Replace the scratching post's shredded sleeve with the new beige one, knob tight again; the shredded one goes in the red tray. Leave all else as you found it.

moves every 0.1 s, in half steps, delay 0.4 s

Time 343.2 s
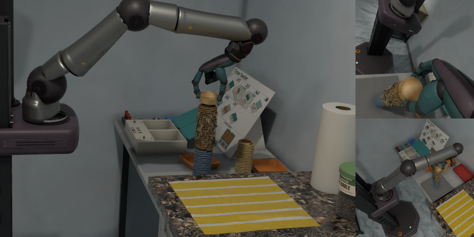C517 R532612679500600500408500538048t515515624i524578625m506578625r490543556l478542551e473552656

R498450500e502454500
R498454500e502454500
R498468500e502468502
hold
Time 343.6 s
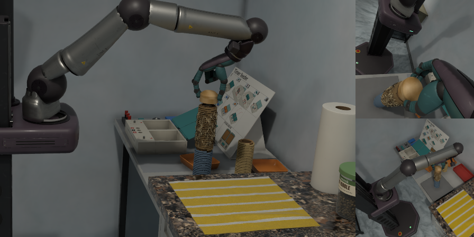C517 R532610678500600500408500539048t515515624i524578625m506577625r490543556l478542551e473549656

Rt501530493i497486498m501486496
hold
hold
R489498479500534500500
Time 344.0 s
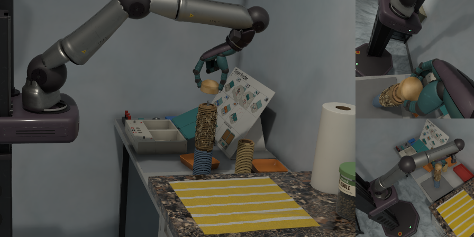C517 R532603678500600500408500539048t515515624i524578625m506577625r490543556l478542551e473543656

R483498460500570500500
R476498441500600500500
R475498437502612500500
R475502435502618500500
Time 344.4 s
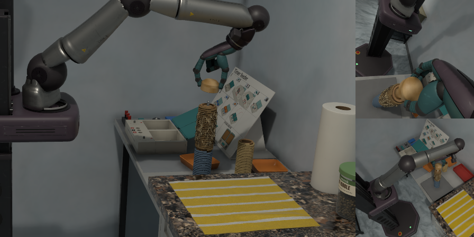C517 R532603679500600500408500539048t514515624i524578625m507578625r490543556l478542551e472542655

R475508435500622500500
R475516437500622500500
R476524441500622498500
R479536448500620498500
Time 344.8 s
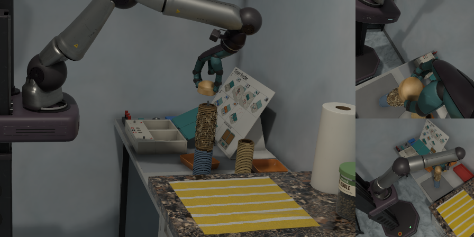C517 R528603669500600500446500584048t514515624i524578625m507578625r490543556l478542551e458533647

R482546456500620498500
R486556468500620498500
R489562477500622498500
R492566487500622500500
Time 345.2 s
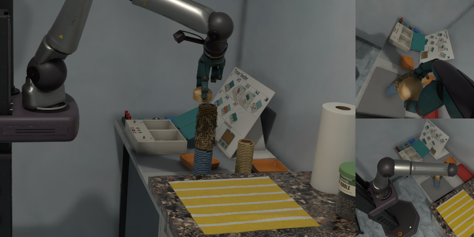C517 R524607658500600500517500598048t514515624i524578625m507578625r490543556l478542551e441523648

R496568497500618500500
R498572500498604498500
R499576504498584498500
R501592506498552498500
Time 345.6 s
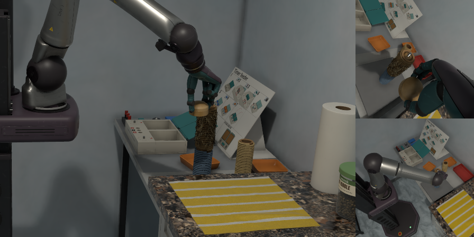C517 R522617652500600501580500560048t514515624i524578625m507578625r490543556l478542551e431518656

R501610506
R501626504
R498628502
R501624504
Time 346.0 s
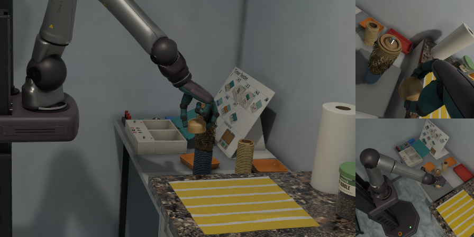C517 R522629652500600501600500508048t514515624i524578625m507578625r490543556l478542551e432517661

R501624506
R501624508
R501622506
R499604504t503530493
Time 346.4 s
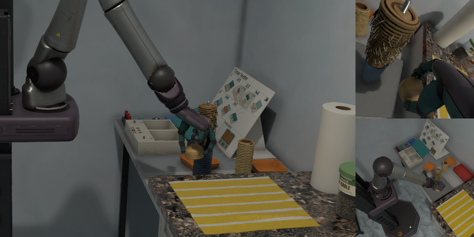C517 R522650653499600500600501498048t514515624i524578625m507578625r490543556l478542551e445526644

R498582502e535592447
R498552502
R498528500
R498512500
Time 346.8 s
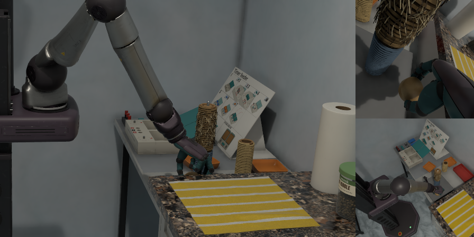C517 R523672653500600500600500498048t514515624i524578625m507578625r490543556l478542551e458546623

R498506500t502523496i499489499m500489498
Rt501508499i500496499m500496499
R496504501500498500500t500499500i500501500m500501500
R496502501t500497500i499503500m500503500
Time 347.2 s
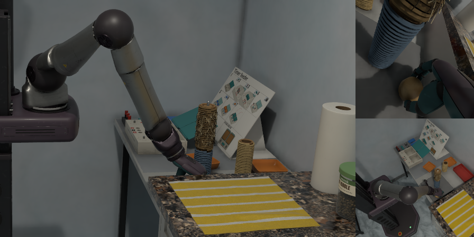C517 R523684654500600500600500498048t514515624i524578625m507578625r490543556l478542551e462558616

Rt500495500i499505500m500504500
Rt501487500i499513500m500513500r500498504l500499504
Rt501490500i500511500m500511500l500499503
Rt501495500i500505500m500506500r500498507l501498505
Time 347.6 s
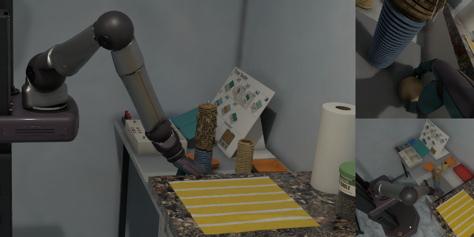C517 R523685654500600500600500498050t514514624i524579625m507579626r490543556l478542551e463559616

R498494500t500497500i500503500m500503500r500500504l500500503
R498474500i500502500r500500504l500500503
R498444500t500498500l500500502
R497410496500510500500r500500502
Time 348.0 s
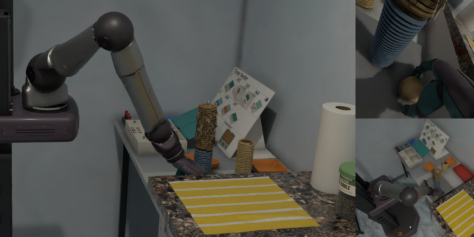C517 R523685654500600500600500499074t515502624i523592626m507591626r490541559l478541554e463559615

R495384493500522500500r500500502l501500501e451380583
R494370489500532500500l501500501e440370611
R492368489500534500500r500499501e433376630
R493382491503536496500l500499501e431398622
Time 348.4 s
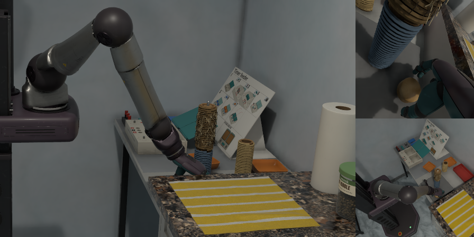C517 R523679653500600500600500499078t515500624i523593626m507593626r490541564l478540557e459550620

R495398493507536493500e435426599
R495416495511536489500e439448573
R496424497512538486500e441460556
R494426497514540484500
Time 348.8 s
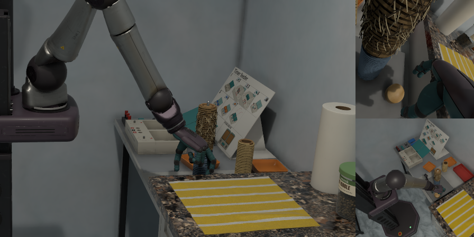C517 R522657651500600500598500480078t515500624i523593626m507593626r490540566l479540559e448529640

R494426497514540484500
R494428499516540482500
R496428499514540482500
R496428503514540482500
